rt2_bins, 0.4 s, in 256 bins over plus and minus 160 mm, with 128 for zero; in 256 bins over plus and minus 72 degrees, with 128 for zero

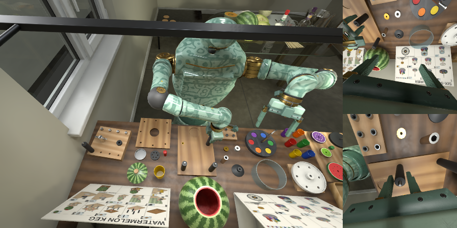R 433 35 109, 0 0 -100, 100 10 0, 35. L 473 249 308, 48 -16 -86, 34 94 1, 110. Base. Camera 810 -176 877, -56 -2 -83, -5 100 1

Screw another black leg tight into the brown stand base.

0 128 128 128 128 128 209 174 128 128 128 128 128 128 0 128 128 128
